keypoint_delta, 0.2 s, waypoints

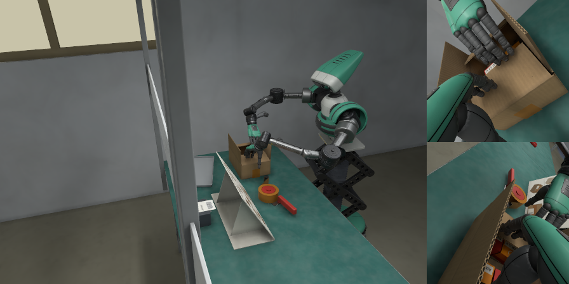R 227 886 1680, -2 100 0, 20 1 -98, 96, tips 15 -14 122, 21 104 125, 4 107 125, -13 107 122, -28 104 102. L 198 898 1517, -10 99 -1, 28 2 -96, 96, tips 15 13 123, 21 -106 124, 3 -112 124, -13 -107 122, -28 -104 102. Base. Camera 1021, -2 45 89, 100 5 0

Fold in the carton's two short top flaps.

R501517494503501490499500509t501509502i500501500m500499500r500500500l500500500 L500508500501500498501502498t500500500i500499500m500503501r500500500l500500500 B500500500
